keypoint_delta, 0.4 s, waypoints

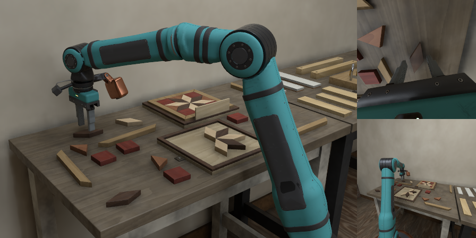R -303 573 1342, 1 100 0, -68 0 73, 52. Base. Camera 615, 0 38 92, 100 0 0

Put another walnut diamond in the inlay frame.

R500525500500500500500500500 B500500500
